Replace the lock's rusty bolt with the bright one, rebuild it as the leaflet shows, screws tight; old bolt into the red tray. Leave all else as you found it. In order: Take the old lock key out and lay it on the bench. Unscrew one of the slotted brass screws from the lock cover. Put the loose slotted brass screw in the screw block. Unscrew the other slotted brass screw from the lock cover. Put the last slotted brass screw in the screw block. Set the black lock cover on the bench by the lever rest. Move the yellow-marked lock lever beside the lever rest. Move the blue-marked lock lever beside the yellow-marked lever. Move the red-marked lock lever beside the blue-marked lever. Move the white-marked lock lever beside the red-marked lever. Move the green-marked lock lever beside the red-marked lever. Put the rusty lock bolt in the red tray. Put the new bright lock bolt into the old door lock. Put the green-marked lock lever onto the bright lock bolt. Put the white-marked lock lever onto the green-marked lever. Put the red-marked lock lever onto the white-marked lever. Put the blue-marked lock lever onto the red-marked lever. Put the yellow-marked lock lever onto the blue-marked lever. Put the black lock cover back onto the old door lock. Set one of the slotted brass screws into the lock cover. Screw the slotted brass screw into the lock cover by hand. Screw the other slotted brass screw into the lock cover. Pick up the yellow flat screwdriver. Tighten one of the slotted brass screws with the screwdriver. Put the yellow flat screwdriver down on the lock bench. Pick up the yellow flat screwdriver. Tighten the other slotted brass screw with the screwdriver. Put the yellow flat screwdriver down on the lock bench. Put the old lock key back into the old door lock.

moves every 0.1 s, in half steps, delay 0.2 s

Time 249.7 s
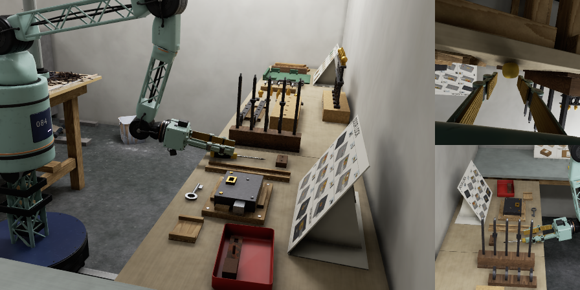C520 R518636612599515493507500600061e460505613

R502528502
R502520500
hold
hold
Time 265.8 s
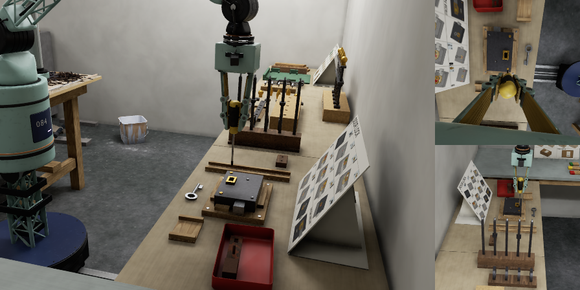C520 R519591550502600499405502532030e424446592

R495496591492526461500
R495496589498526462500
R496496575505522467500
R499496562509516473500
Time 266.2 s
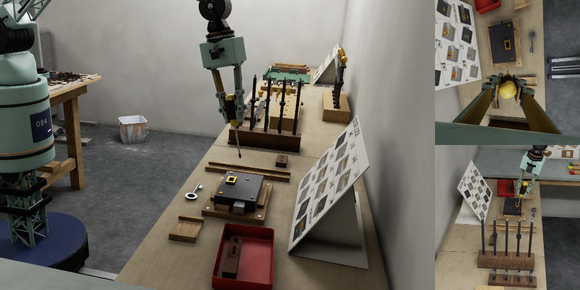C520 R519590567525596487416528547030e415430607

R500498554509514475500
R499500562513516470500
R498500577516520464500
R497498587520522462500
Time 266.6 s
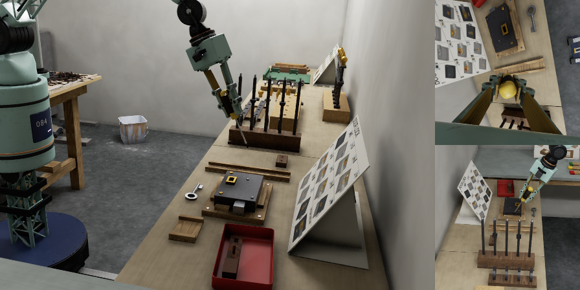C520 R518589581545588485432544559030e410422615

R500500593522520461500
R500508578526518461500
R501516568528516461500
R502532554530514463500
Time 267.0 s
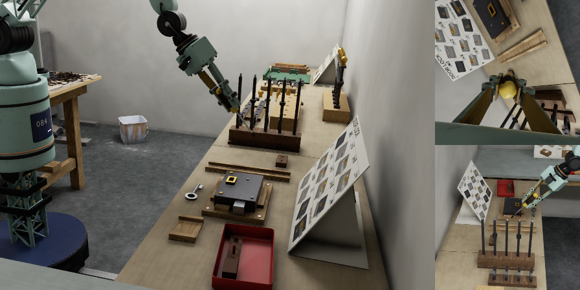C520 R518588598565574486457551575030e409421622

R500546540530514463500
R503556524528512465500
R503562512527510469500
R502564504525510471500
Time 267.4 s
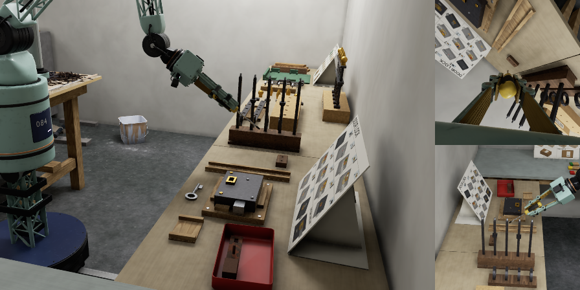C520 R517594610582556490481542589030e421431624

R504564500523508471500
R502564498521508472500
R502564496521508472500
R502564498519506472500
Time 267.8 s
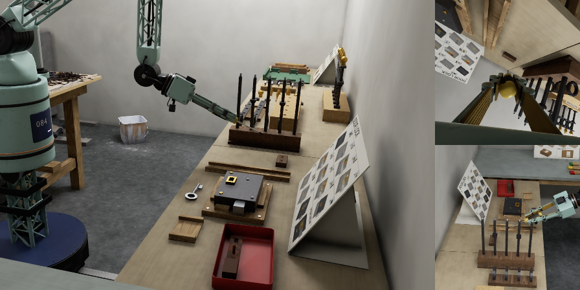C520 R518607613591540492496527596030e439455619

R502562498519504470500
R502564498519504472500
R500570498515504474500
R500574498512502479500
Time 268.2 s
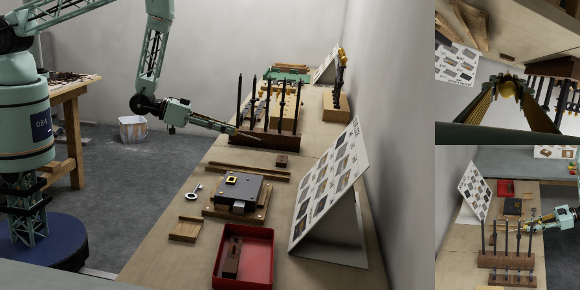C520 R518619613597523493505512599030e453483615

R500574498508500485500
R500564498505500491500
R500548500
R500532500
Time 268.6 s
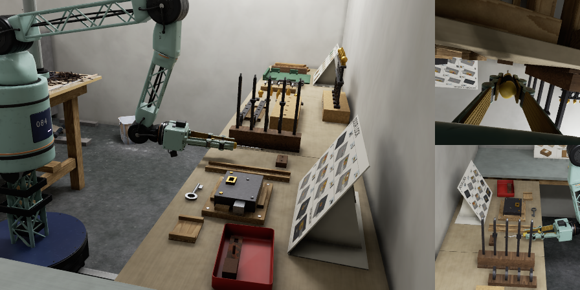C520 R518634612599508493507501600030e461513612

R500518500
R500510500
hold
hold
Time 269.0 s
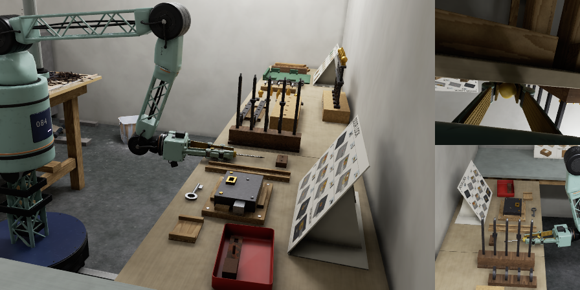C520 R518642612600507493507500600030e463522612

R500500500500500500529
hold
hold
hold
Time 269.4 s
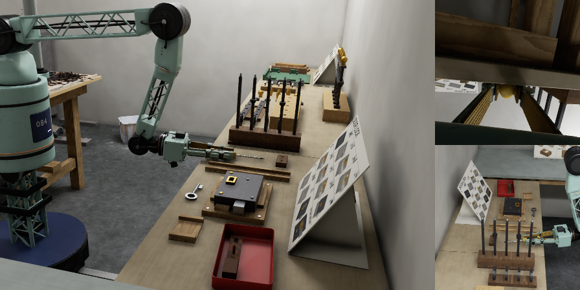C520 R518642612599507493507500600030e463522612

hold
hold
hold
R500490500
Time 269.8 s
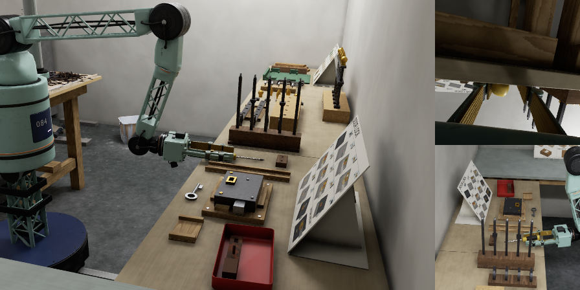C520 R518643612599507493507500600060e463522612

R500476500
R502454500501500506500
R502438500500498516500
R500434502499498524500
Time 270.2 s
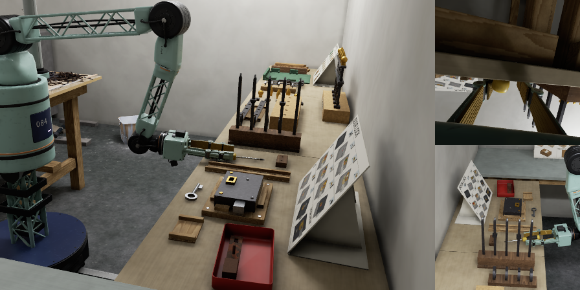C520 R518640612599507493507500600060e462520612

R500450500499500530500
R500464500500500534500
R500472500500500538500
R498476500498500540500
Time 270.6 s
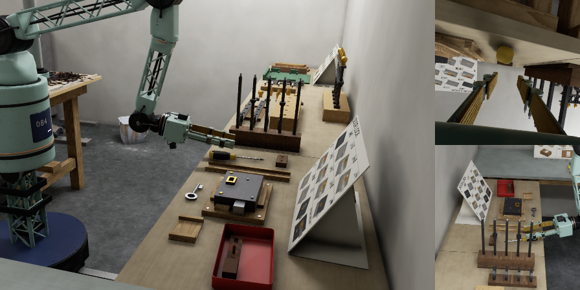C520 R518628612597522493507501600060e457494614

R498482500498500542500
R498486498499502544500
R498488500499502546500
R498492500501502548500
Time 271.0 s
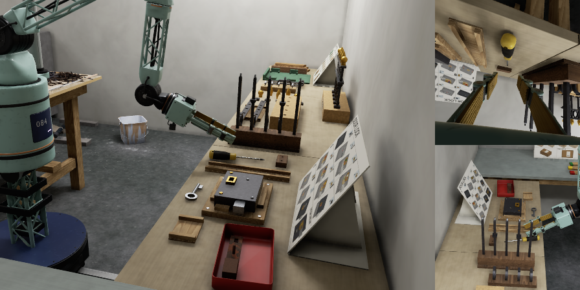C520 R518623612589546493506504600060e446466618

R498496498501502548500
R498500500501502546500
R498500502503502546500
R498500500505502544500
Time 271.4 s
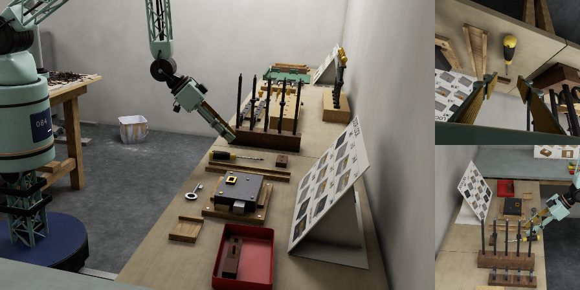C520 R518622612570571492505506600060e434446623

R496500500504502536500
R496502498503502530500
R498502498503502530500
R498502498506502534500
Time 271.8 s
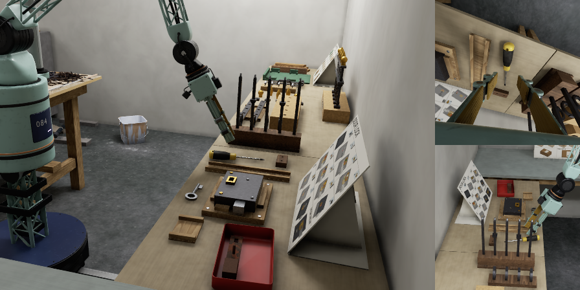C520 R517622612547588494505505600060e429440626

R498502502508502539500
R498504500508502537500
R498514500505502530500
R498516498504502518500
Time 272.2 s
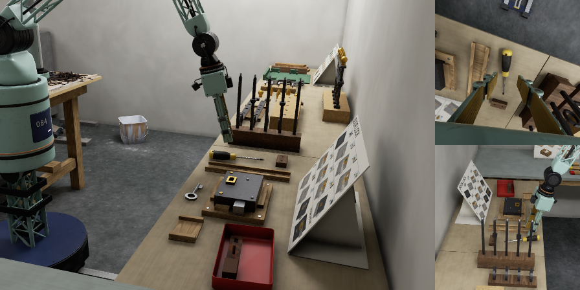C520 R517622612524597497506502600060e431442626

hold
hold
hold
R500502500500500500500
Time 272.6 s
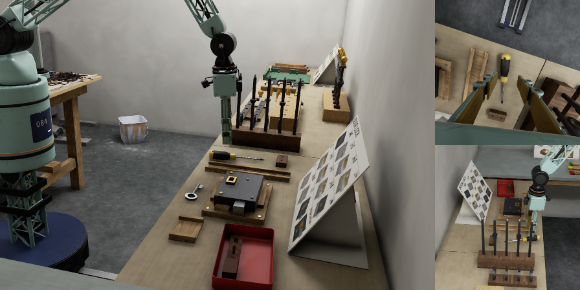C520 R517624612508600500507500600060e435448625

hold
hold
R500502500497498492500
R500506500496496482500
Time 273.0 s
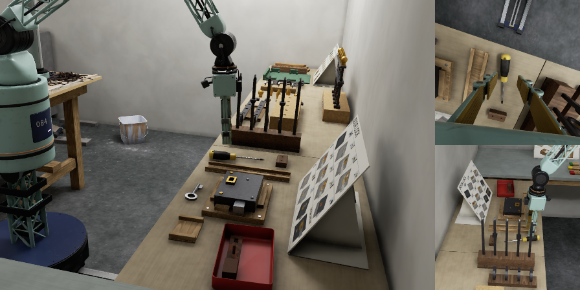C520 R517624612509600500507500600060e435448625

R500510498493496471500
R502512496492496463500
R500514496492494461500
R500512496492494459500
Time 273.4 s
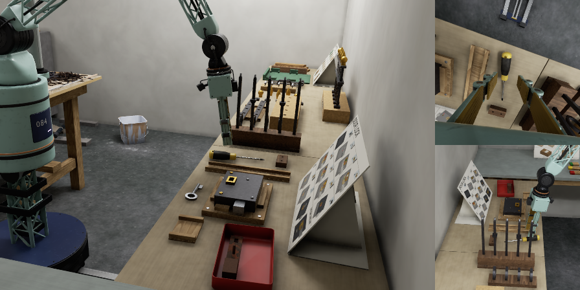C520 R517625612520598497505502600060e433445625

R500512498494494458500
R500514500498494460500
R502514496498496460500
R502514496500496458500
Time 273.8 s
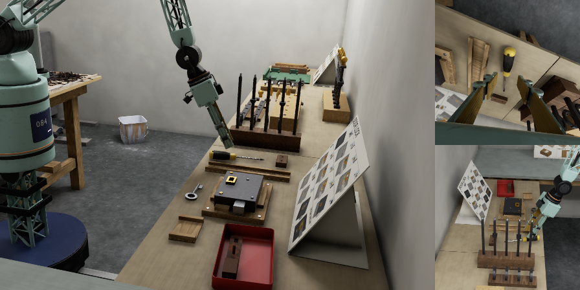C520 R517628611548587493501507600060e433445624

R500514498500496458500
R500516498502496460500
R500516498504498457500
R500516496505498455500
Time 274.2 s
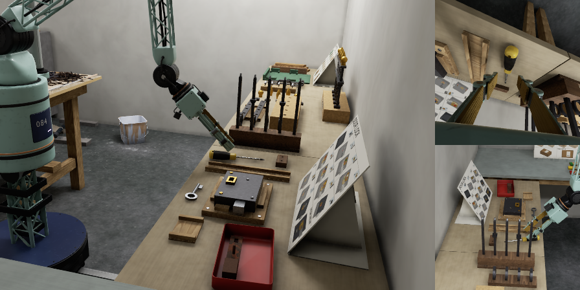C520 R517630611571570494501508600060e439455619

R502516498505498453500
R502516498505498453500
R502514498505498451500
R500516498505498451500
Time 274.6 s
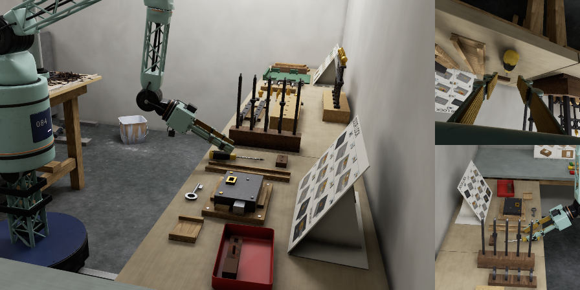C520 R517633610589546496502505600060e449476612

R500520498505500453500
R498524498504500463500
R498528498502500478500
R498528498
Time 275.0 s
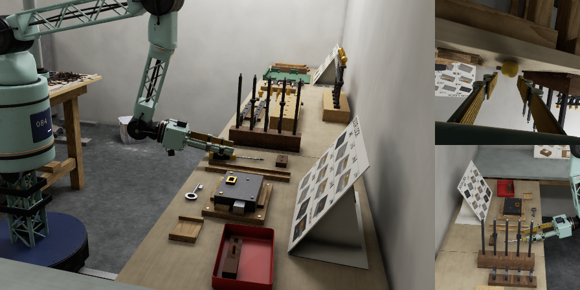C520 R517636610598517498502501600060e458506605

R500528500
R502518500500500498500
hold
R500502500
